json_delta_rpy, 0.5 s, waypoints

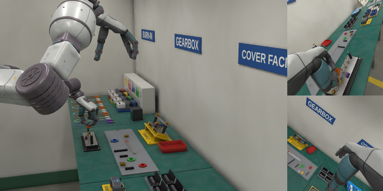R 630 -290 538, 0 0 -100, 100 0 0, 119, tips 21 -14 152, 30 130 154, 6 130 155. L 613 250 95, 0 -5 -100, -74 67 -4, 0, tips 24 -42 133, 27 -69 136, 9 -55 79. Base. Camera 266 -1655 691, 32 92 -22, 94 -34 -2

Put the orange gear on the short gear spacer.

{"right": {"position": {"x": -0.1, "y": 0.1, "z": 0.1}}, "left": {"position": {"x": 2.1, "y": 2.7, "z": -2.5}, "rotation": {"roll": 0.4, "pitch": -0.3, "yaw": 0.0}, "thumb": {"thumb_x": 0.1, "thumb_y": -4.1, "thumb_z": -2.2}, "index": {"index_x": 0.7, "index_y": 4.0, "index_z": -2.0}, "middle": {"middle_x": 0.0, "middle_y": 0.2, "middle_z": -0.1}}, "base": {"forward": 0.0, "left": 0.1, "turn_left": 0.0}}
